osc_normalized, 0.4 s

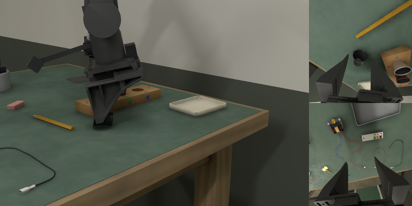R 400 -296 127, 3 1 -100, 2 100 1, 75. L 424 60 29, 11 15 -98, -82 57 0, 64. Camera 998 -303 248, -72 63 -29, 66 75 0

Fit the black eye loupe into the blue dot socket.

[0.000, 0.000, 0.000, 0.000, 0.000, 0.000, -1.00, -0.023, -0.034, 0.029, 0.373, -0.240, 0.011, -0.71]
